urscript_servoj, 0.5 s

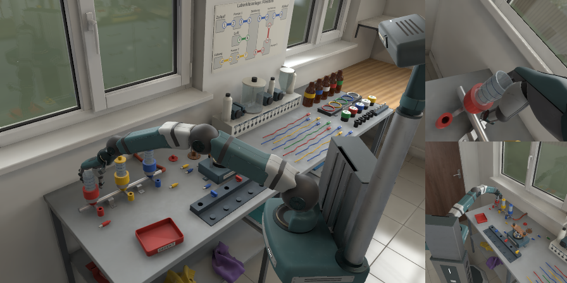R joints 25 66 50 24 0, 780 -316 123, 5 -2 -100, 91 -42 6, 60, tips 15 8 124, 21 82 125, 4 85 125. Torso joints 653. Base. Camera 419 813 1025, -8 -85 -53, -100 6 5
servoj([0.4327, 1.1432, 0.8734, 0.4202, 0.0031])
rq_move(95)
set_thumb([0.015, 0.008, 0.124])
set_index([0.021, 0.082, 0.125])
set_middle([0.004, 0.085, 0.125])
set_torso([0.653])
set_base([0.000, 0.000, 0.0000])

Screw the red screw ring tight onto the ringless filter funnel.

servoj([0.3877, 1.1379, 0.8919, 0.3873, 0.0029])
rq_move(94)
set_thumb([0.016, 0.009, 0.124])
set_index([0.021, 0.084, 0.125])
set_base([0.000, 0.000, -0.0001])
